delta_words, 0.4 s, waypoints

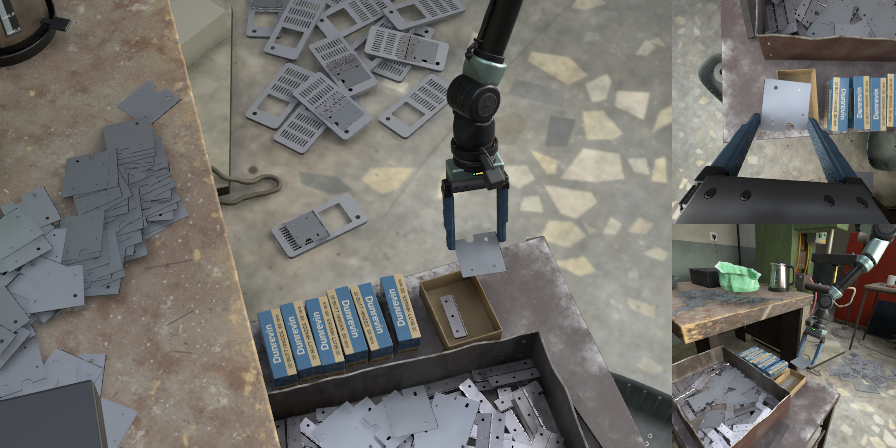R 195 1436 1000, 7 93 -36, -99 1 -17, 69. Camera 2056, -1 81 58, 100 2 0

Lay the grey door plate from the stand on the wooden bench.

R left 100 up 91 near 59 tipaway 1 cw 13 close 10
